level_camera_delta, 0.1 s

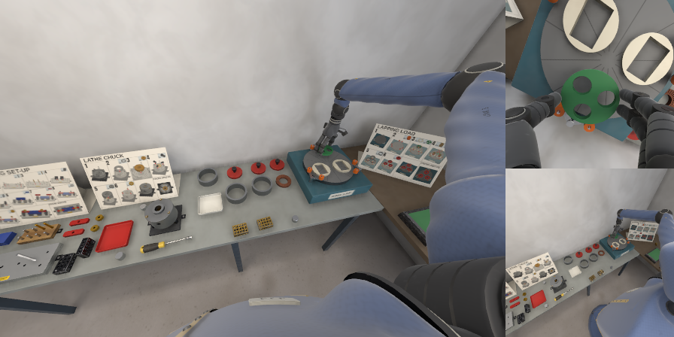R 448 675 825, 0 100 1, -77 1 -63, 98, tips 0 -61 177, 15 60 178, -15 60 178. Base. Head -12 46. Camera 849, 0 72 69, 100 0 0

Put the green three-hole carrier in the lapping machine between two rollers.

R500514500500500500486t500508500i500493500m500494500 B500500500 E501500
